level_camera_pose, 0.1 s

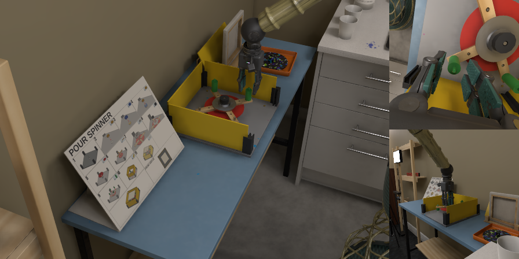R 195 1059 1512, 0 100 0, -92 0 39, 40. Base. Camera 1173, 0 64 77, 100 1 0
R549765628500600500408500539040 B500500500

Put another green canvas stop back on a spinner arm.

R547759626500600500403500523040
